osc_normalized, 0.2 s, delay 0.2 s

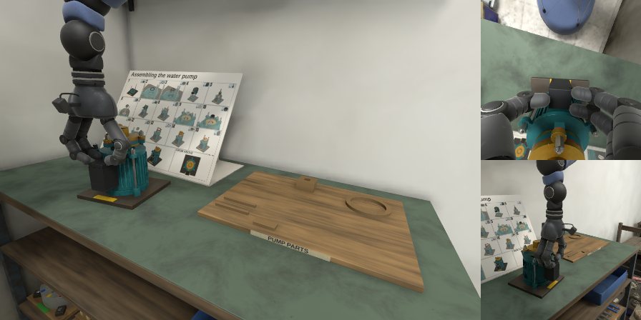R 600 -58 107, 1 1 -100, 6 100 1, 32, tips 0 -29 158, 15 26 159, -15 26 159. Base. Camera 141 -498 303, 93 20 -30, 22 -97 4

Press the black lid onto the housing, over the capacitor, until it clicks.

[0.000, 0.000, -0.012, 0.000, 0.000, 0.000, 0.77, 0.000, 0.000, 0.000, 0.000, 0.000, 0.000, 0.000, 0.000, 0.000, 0.000, 0.000, 0.000]
